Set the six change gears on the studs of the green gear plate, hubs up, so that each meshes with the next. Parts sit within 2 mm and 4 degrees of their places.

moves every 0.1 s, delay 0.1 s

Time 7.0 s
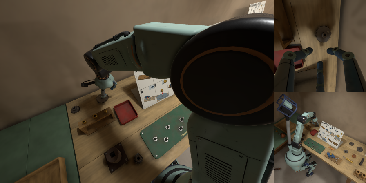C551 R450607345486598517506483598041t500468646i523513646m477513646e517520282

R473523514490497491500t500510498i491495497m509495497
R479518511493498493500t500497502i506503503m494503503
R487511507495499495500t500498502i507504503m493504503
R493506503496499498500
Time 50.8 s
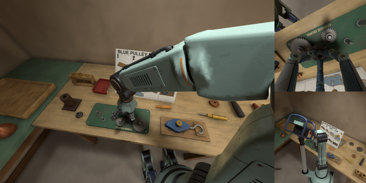C551 R487617311500600498454501589018t500482645i515508645m486508645e540506264

R500513500
R500511500
R500509500
R500507500
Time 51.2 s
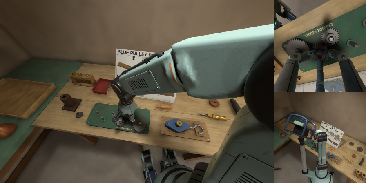C551 R487622312500600498454502589018t500482645i515508645m486508645e538507267

hold
hold
hold
hold
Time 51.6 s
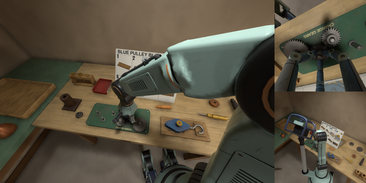C551 R487624312500600498454501589018t500482645i515508645m485508645e537507267

R499500500
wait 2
Rt500519489i477486484m522487486
R500499500t500507497i492495496m508495496
Rt500499500i501500500m499500500
R500497500t500497500i503501500m498502500
R500486500t500495500i504502500m496502500
R503475501501500501500t500492500i507505500m492505500
R517469505503500504500
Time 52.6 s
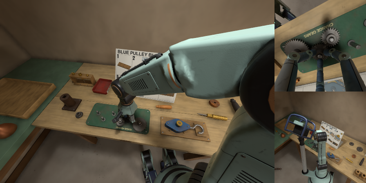C551 R487620312499600499454501589026t500478646i518509646m482510646e540506264

R532467511506499507500t500496501
R542471514509499508500i502502501
R546478515510500508500
R548482516512500505500
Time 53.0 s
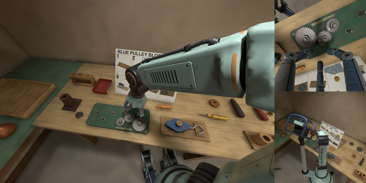C551 R501607317488599509454486588040t500472646i524514646m476514646e553501247

R549486516513501501500
R550490516513501498500
R551493517513502495500
R551495517512502493500
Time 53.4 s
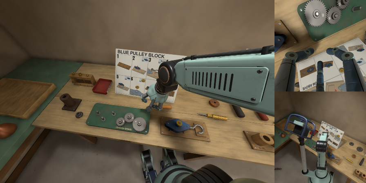C551 R523601324486595528455469584040t500472647i524514647m476514646e554501232

R551497517511502492500
R551498518510503491500
R551499518510504490500
R551500518509503489500
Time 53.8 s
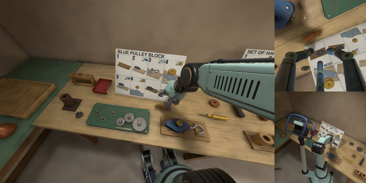C551 R545599332498590543454461580040t500472647i524514647m475514646e548501229

R552500518508503489500
R551499519506503489500
R551499521505503489500
R551499523502503490500
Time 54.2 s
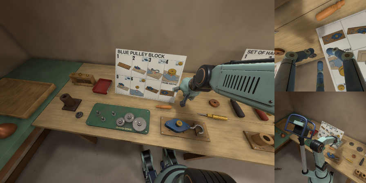C551 R568598341513584552451460577040t500472647i524514647m476514646e544501236

R550499525498504491500
R550500527495504493500
R549501528492503495500
R548503529490503497500
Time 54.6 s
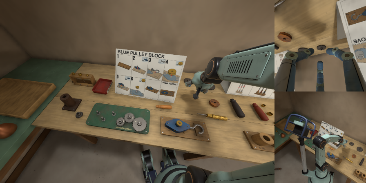C551 R590597351524585548450469581040t500472647i524514647m476514646e547503254

R547505530488503499500
R547508530487502500500
R546511529486502501500
R546515528486502503500
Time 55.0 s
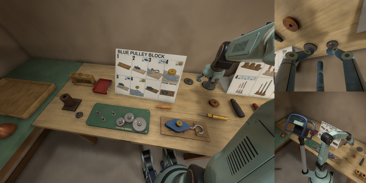C551 R608599362526591533452483586040t500472647i524514647m476514646e555507271

R545519528486501505500
R544523526488500509500
R541526523490500513500
R534526519492500513500
